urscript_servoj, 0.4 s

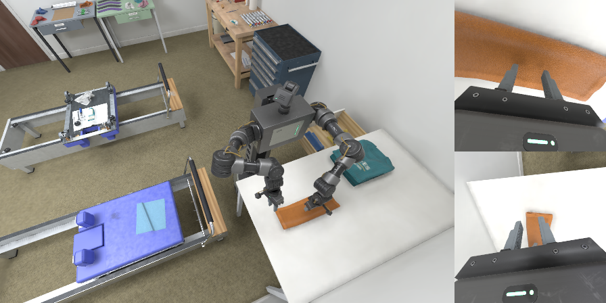R joints 131 41 -116 127 -72 6 74, 498 -279 1038, 34 -1 -94, -93 -15 -33, 33. L joints 105 -8 -125 76 -57 22 -3, 554 -4 850, 1 0 -100, 1 -100 0, 49. Torso joints 674. Base. Camera 705 -607 2081, -51 18 -84, 36 93 -2
servoj([2.2820, 0.7162, -2.0172, 2.2100, -1.2604, 0.0996, 1.2975]) # right
rq_move(179) # right
servoj([1.8242, -0.1338, -2.1799, 1.3328, -0.9868, 0.3832, -0.0518]) # left
rq_move(141) # left
set_torso([0.674])
set_base([0.000, 0.000, 0.0000])

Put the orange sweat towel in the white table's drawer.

servoj([2.2878, 0.7176, -2.0155, 2.2035, -1.2647, 0.1074, 1.2895]) # right
servoj([1.8194, -0.1499, -2.1914, 1.3075, -0.9836, 0.3997, -0.0850]) # left
set_base([0.000, 0.000, -0.0003])
